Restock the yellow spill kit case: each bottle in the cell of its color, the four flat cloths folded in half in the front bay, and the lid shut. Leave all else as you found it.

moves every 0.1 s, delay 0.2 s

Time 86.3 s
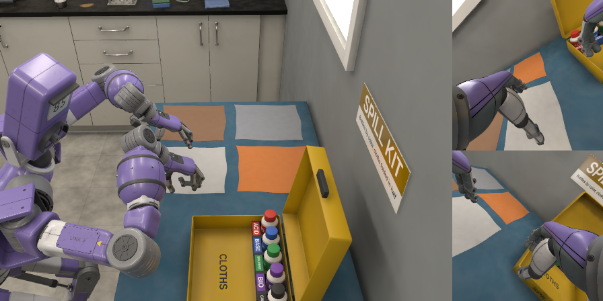C538 R474718486500600500596500527048t515516624i524578625m506578625r490540566e455695408 L461718532500600500404500472096t515512623i521394624m504394625r487393622e403691590

Rt500482497m498520499r498561542
Rt500490498r499554519
Rr500532501
Rr500514498
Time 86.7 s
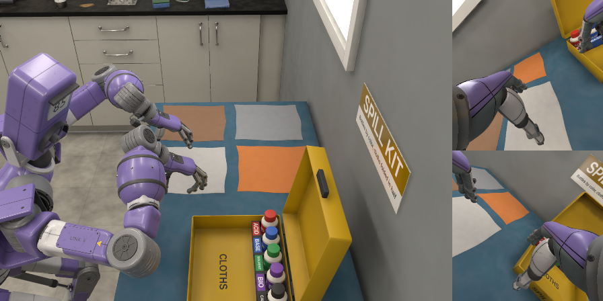C538 R474718486500600500596500527096t515492624i522603625m505602626r488574621e455695408 L461718532500600500404500472096t515512623i521394624m504394625r487393622e403691590

hold
hold
B500501499
B501504498
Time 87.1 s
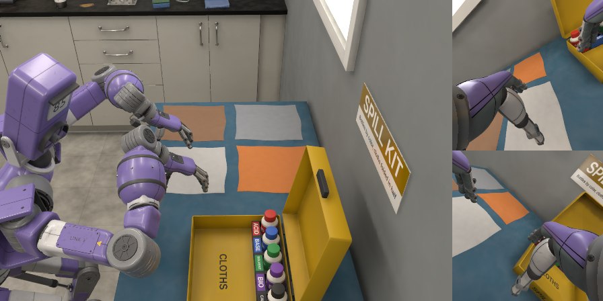C538 R474718486500600500596500527096t515487623i522605624m504606625r488606622e455695408 L461718532500600500404500472096t515512623i521394624m504394625r487393622e403691589

B501509496
B502513494
B502518491
B503521490
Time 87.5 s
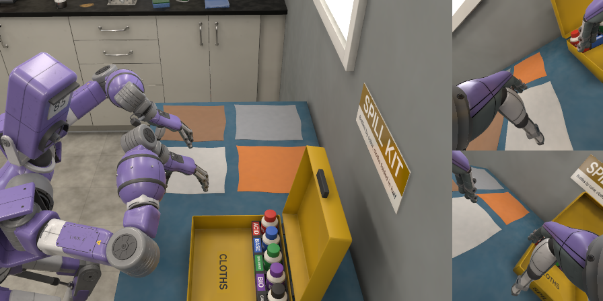C538 R474718487500600500596500526096t515487623i522605624m504606625r488606622e454695409 L461718533500600500404500473096t515512623i521394624m504394625r487393622e403691591

B504526488
B504529486
R500500501 B505532484
B505534483
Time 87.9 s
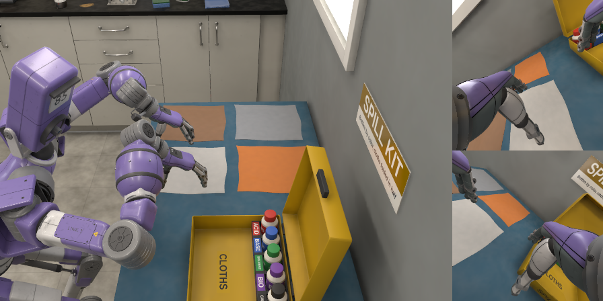C538 R473718492500600500597500524096t515487623i522605624m504606625r488606622e451695414 L461717539500600500403500476096t515512623i521394624m504394625r487393622e405691597

B505536482
B505538482
B506540481
B506540481
